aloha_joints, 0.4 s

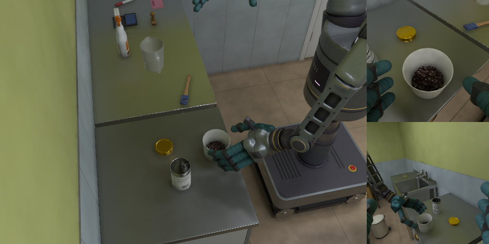R joints 41 21 11 126 72 71 -58, 601 -155 480, 43 90 -7, 90 -43 -10, 202, tips 0 -119 232, 37 116 235, 0 116 235, -37 116 235. L joints 27 45 -11 116 97 41 -81, 685 284 100, 58 -52 -62, -66 -75 2, 141, tips 0 86 232, 37 -84 235, 0 -84 235, -37 -84 235. Torso joints 273. Camera 999 1108 1321, -10 -62 -78, -98 20 -3
[0.463, 0.785, -0.188, 2.032, 1.700, 0.718, -1.406, 0.70, 0.000, 0.086, 0.232, 0.037, -0.084, 0.235, 0.000, -0.084, 0.235, -0.037, -0.084, 0.235, 0.711, 0.371, 0.184, 2.193, 1.261, 1.231, -1.005, 1.00, 0.000, -0.119, 0.232, 0.037, 0.116, 0.235, 0.000, 0.116, 0.235, -0.037, 0.116, 0.235, 0.273]

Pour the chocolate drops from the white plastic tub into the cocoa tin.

[0.440, 0.880, -0.158, 1.973, 1.812, 0.697, -1.480, 0.66, 0.000, 0.083, 0.232, 0.037, -0.080, 0.235, 0.000, -0.080, 0.235, -0.037, -0.080, 0.235, 0.713, 0.371, 0.184, 2.193, 1.260, 1.234, -1.006, 1.00, 0.000, -0.119, 0.232, 0.037, 0.116, 0.235, 0.000, 0.116, 0.235, -0.037, 0.116, 0.235, 0.273]
